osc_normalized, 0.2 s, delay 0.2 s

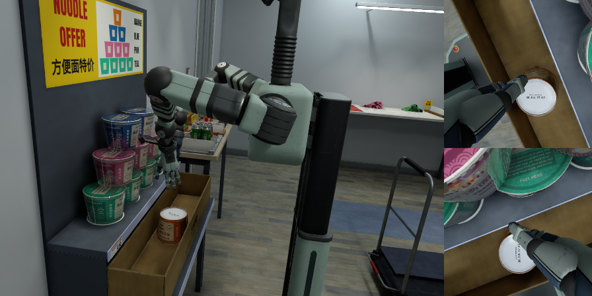R 440 -157 323, -19 84 -51, 23 -46 -85, 36, tips 58 74 73, 28 118 84, 5 128 87, -19 120 84. L 441 -107 328, 29 -79 -54, 41 -40 81, 36, tips 57 -74 73, 28 -118 84, 5 -127 88, -19 -120 84. Base. Camera 103 1017 773, 11 -95 -29, -99 -14 7

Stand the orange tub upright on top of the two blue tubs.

[-0.030, -0.031, -0.248, -0.013, 0.018, -0.039, 0.09, 0.000, 0.000, 0.000, 0.000, 0.000, 0.000, 0.000, 0.000, 0.000, 0.000, 0.000, 0.000, -0.021, -0.031, -0.252, -0.017, 0.012, -0.029, 0.09, 0.000, 0.000, 0.000, 0.000, 0.000, 0.000, 0.000, 0.000, 0.000, 0.000, 0.000, 0.000, 0.000, 0.000, 0.000]
